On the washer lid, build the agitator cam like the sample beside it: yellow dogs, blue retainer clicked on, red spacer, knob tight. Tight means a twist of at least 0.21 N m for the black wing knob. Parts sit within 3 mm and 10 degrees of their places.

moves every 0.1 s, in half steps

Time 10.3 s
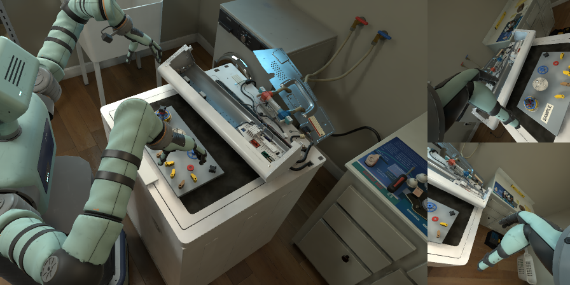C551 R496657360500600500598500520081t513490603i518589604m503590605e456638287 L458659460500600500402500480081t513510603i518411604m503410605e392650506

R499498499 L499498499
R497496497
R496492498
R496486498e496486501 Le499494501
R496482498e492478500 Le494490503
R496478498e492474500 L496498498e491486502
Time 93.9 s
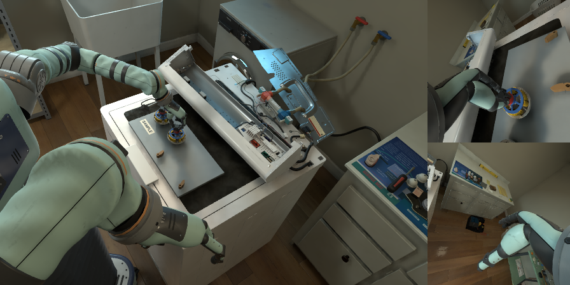C551 R500610289500600500600500492081t513490603i518589604m503590605e431585234 L487719443499600501404499529007t513473605i513446605m506462552e395666466

L500500503499602499500
L500500500497604500500
L500500497499604501500
L500500497500602500500
L499500499500602500500
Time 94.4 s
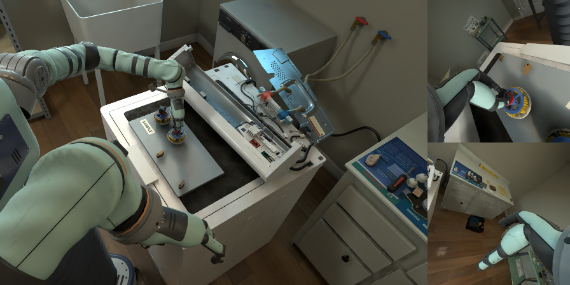C551 R500610289500600500600500492081t513490603i518589604m503590605e431585234 L487719444500600501469499595007t514473605i513446605m506462552e411665464

L499500499499604501500
L499500496500604500500
L499498496500604500500
L497498497501602501500
L497500497503602500500
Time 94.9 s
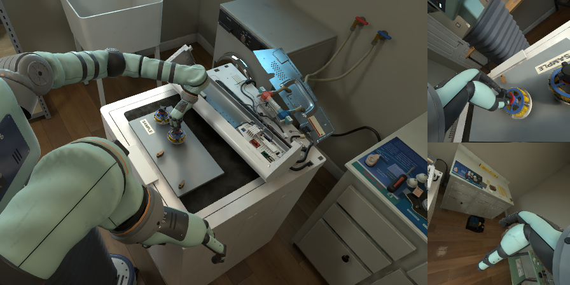C551 R500610289500600500600500492081t513490603i518589604m503590605e431585234 L487719444501600500561500579007t514473605i513446605m506462552e433663456

L499500496503596500500e549482474
L497498497501584501500e540472485
L497498500501558501500
L499500499500530500500e513490494
L497500497500512500500
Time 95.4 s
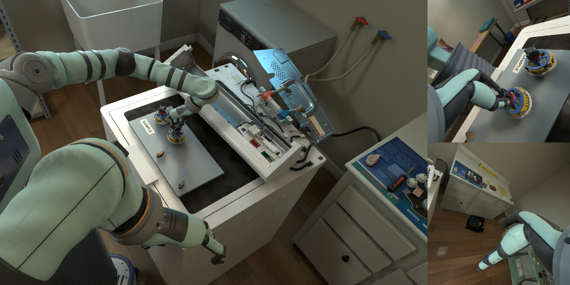C551 R500610289500600500600500492081t513490603i518589604m503590605e431585234 L488719443501600500596499527007t514474605i513446605m506462552e441658453

hold
L499500499500502500500
Lt498488496
L497498497
hold
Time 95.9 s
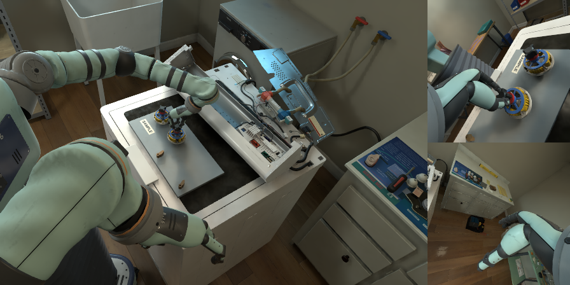C551 R500610289500600500600500492081t513490603i518589604m503590605e431585233 L488719443501600500597499525007t514474605i513447605m506462552e441657453

Le499518493
Lt498492498i501508498
Lt500498500i501502500
Lt500501500i500499500
Lt500501500i500499500
Lt500502500i500498500
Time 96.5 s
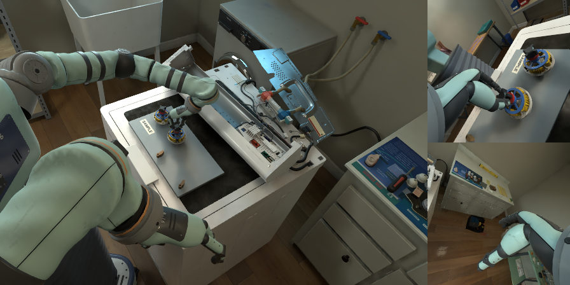C551 R500610289500600500600500492081t513490603i518589604m503590605e431585233 L488719443501600500597499525010t514476605i513445605m506462552e441660453

Lt500502500i500497500
L497496500t500508499i500493500m500501502
Lt499509499i500492500m500501505
Lm499500506
Lm499500505
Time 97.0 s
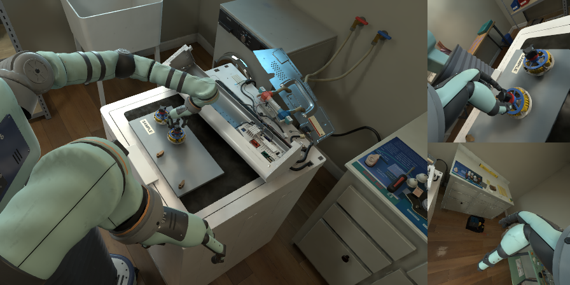C551 R500610289500600500600500492081t513490603i518589604m503590605e431585233 L487719443501600500597499525022t513484604i513437605m506463557e441660453

Lm500500505
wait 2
Lm500500501
hold
L499494499
hold
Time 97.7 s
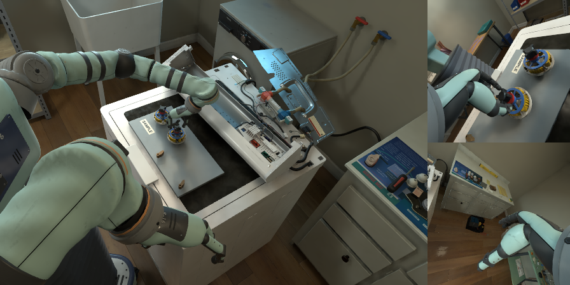C551 R500610289500600500600500492081t513490603i518589604m503590605e431585233 L488719443501600500597499525024t513486604i513436605m505463562e441659453

L496494498
L496494498500498500500
L497496500500490500500
L499498499500476500500
L499498499500448500500e490510504
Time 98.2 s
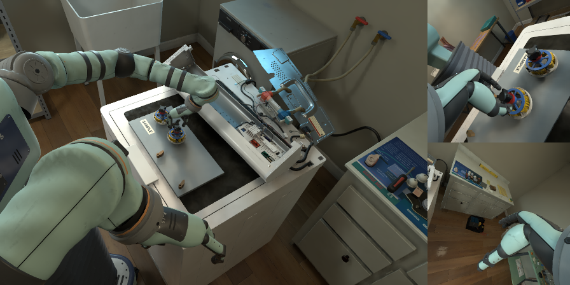C551 R500610289500600500600500492081t513490603i518589604m503590605e431585233 L488719443500600500594500534024t513486604i513436605m505463562e440659453

L497496500500424500500
L496496498500408500500
L496496498500400500500
L497496500500398500500
L497496500499398499500
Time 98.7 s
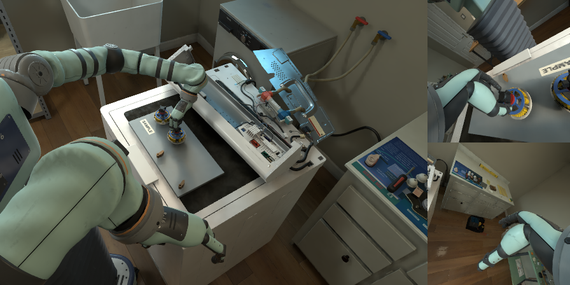C551 R500610289500600500600500492081t513490603i518589604m503590605e431585233 L487718443499600501536499593024t513486604i513436605m505463562e428661460

L497496500500396497500
L499496499500396497500
L497496497499398499500
L497498497499398499500e424482523
L497498497500396497500
